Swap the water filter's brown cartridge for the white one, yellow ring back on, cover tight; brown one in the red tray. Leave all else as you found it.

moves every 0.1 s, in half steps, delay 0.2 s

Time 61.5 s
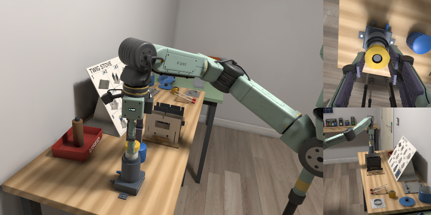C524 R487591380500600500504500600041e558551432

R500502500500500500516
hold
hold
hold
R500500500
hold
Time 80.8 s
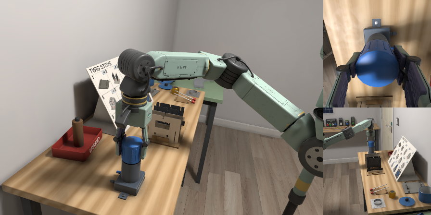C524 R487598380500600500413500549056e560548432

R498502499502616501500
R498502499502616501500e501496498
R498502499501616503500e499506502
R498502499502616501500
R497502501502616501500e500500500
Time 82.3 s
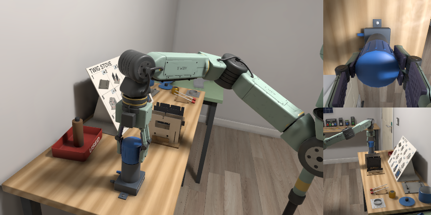C524 R487598380499600500593501463064e560547432

R500500500
hold
hold
R500500500500454500500
R500500500500406500500e489528507
R500500500500386500500
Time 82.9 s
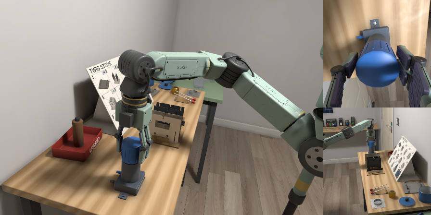C524 R487598380500600500596500471067e560547432

R500500500500386500500
R500500500502386501500
R500500500500382500500
R500500500500382500500
R500500500500386500500
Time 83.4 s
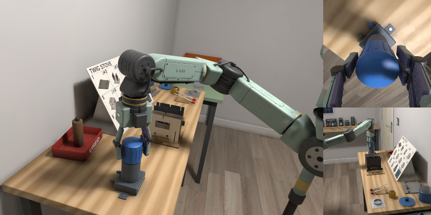C524 R487598380500600500573500568067e558554434

R500500500502386501500
R500502500503382499500e496510499
R500500500500382500500e499498497
R500500500500384500500
R500498500500386500500e497506501
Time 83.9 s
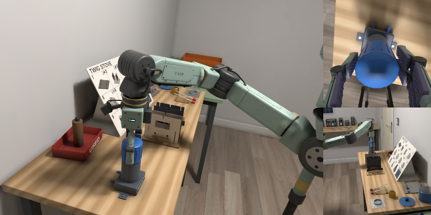C524 R487598380500600500478500598067e557557434

R501500498500382500500e499494497
R500500500501384498500
R500500500500386500500
R498500499500382500500e500500500
R500502500500384500500e503488499
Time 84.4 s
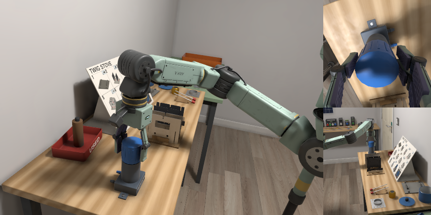C524 R487598380500600500405500531067e556559434

R502500501500382500500
R500500500500382500500e499506502
R500500500500382500500e503492499
R500500500500384500500
R500500500500384500500
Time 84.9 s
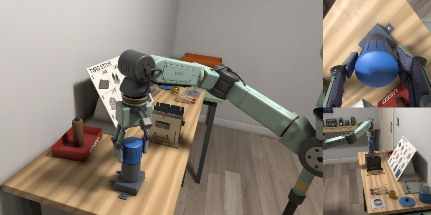C524 R487598379500600500425500433067e557557434

R498500499500384500500e498500499
R500500500502386501500e503488499
R502498501502390501479
R500500500500430500500
R498502499500478500500
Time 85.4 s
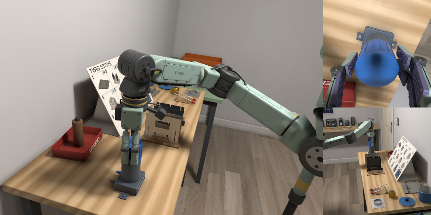C524 R487598380499600500518500402066e557558434

R500502500500538500500
R500500500500582500500
R500500500500606500500
R500500500500610500500
R501500498500608500500e510474497
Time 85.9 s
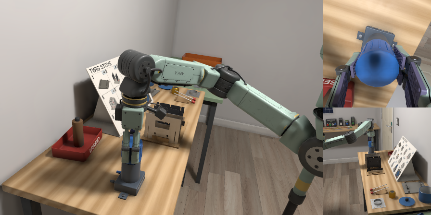C524 R487598380499600500482500402056e557556434

R501500498500608500500
R501500498500610500500
R501500498500608500500
R499500497500608500500
R499500497499610502500e503494499
